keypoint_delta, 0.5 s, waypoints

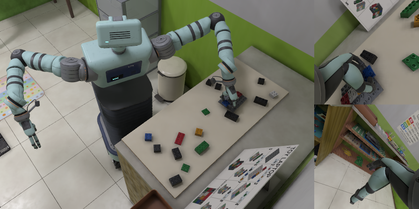R -576 1068 604, 0 100 0, 41 0 -91, 81, tips 13 -10 103, 18 89 104, 3 90 105. L 352 1034 784, -17 98 5, -62 -14 77, 16, tips 14 -19 91, 14 -59 91, 5 -36 57. Base. Camera 1892, 0 80 60, 100 0 0

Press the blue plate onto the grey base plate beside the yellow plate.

R500500500500500500500501500 L514512509503502485488498511t500497499i500502499m500500500 B500500500
